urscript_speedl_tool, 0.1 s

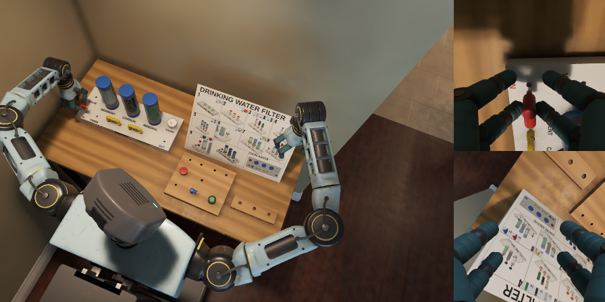R 289 1013 483, 0 100 0, -95 0 -32, 60, tips 19 -38 131, 19 38 131, -19 38 131, -19 -38 131. L -511 1229 755, 1 100 -1, 38 0 92, 25, tips 18 20 131, 19 -20 131, -19 -13 130, -19 13 130. Base. Camera 1322, 7 91 42, 100 -8 0

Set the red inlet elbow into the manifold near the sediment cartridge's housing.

speedl(in_tool([0.000, 0.000, 0.000, 0.00, 0.00, 0.00]), a=5) # right
rq_move(119) # right
set_thumb([0.000, 0.000, 0.000]) # right
set_index([0.000, 0.000, 0.000]) # right
set_middle([0.000, 0.000, 0.000]) # right
set_ring([0.000, 0.000, 0.000]) # right
speedl(in_tool([0.001, -0.001, 0.043, 0.00, 0.00, 0.00]), a=5) # left
rq_move(199) # left
set_thumb([0.000, 0.000, 0.000]) # left
set_index([0.000, 0.000, 0.000]) # left
set_middle([0.000, 0.000, 0.000]) # left
set_ring([0.000, 0.000, 0.000]) # left
set_base([0.000, 0.000, 0.00])
